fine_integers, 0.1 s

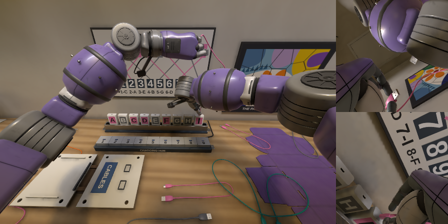R 704 -155 124, 6 -52 -85, 99 -5 10, 5, tips 15 33 123, 15 62 125, 6 44 73, -10 40 65. L 644 -97 399, 79 -61 -5, 61 79 0, 4, tips 17 -34 107, 18 -60 107, 6 -45 63, -10 -43 56. Base. Head 0 33. Camera 199 0 442, 84 0 -54, 0 -100 0
70428,-15507,12431,19559,18046,-4412,464,1531,3324,12347,1540,6210,12462,614,4365,7305,-1028,4027,6481,64367,-9701,39934,5293,15537,-5082,390,1658,-3357,10674,1809,-6023,10746,639,-4472,6300,-1039,-4290,5581,0,0,0,-11,5713

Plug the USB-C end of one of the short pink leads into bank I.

70483,-15968,12076,20191,18584,-3613,333,1533,3392,12443,1545,6027,12551,596,4364,7425,-1029,4035,6604,64364,-9691,39901,5292,15536,-5081,0,1705,-3828,10457,1850,-5592,10536,640,-4479,6302,-1034,-4209,5609,10,12,1,-14,5714
